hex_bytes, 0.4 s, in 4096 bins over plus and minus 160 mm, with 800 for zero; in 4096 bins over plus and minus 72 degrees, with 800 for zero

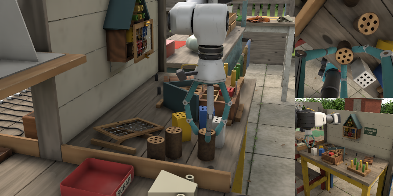R 148 386 799, 0 100 0, 10 0 99, 42, tips 0 -26 200, 24 14 199, -24 14 200. Base. Camera 1310, -1 34 94, 100 2 0

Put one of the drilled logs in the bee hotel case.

7FF80475A800800800DBF8008857CA7567997BF8AB7987B3800800800
